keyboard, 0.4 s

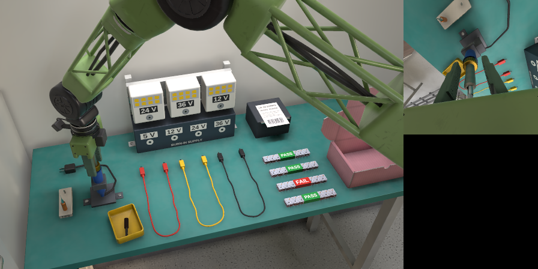R -288 796 745, 0 100 0, 7 0 100, 45. Base. Camera 931, 0 67 74, 100 0 0

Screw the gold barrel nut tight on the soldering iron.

> r19
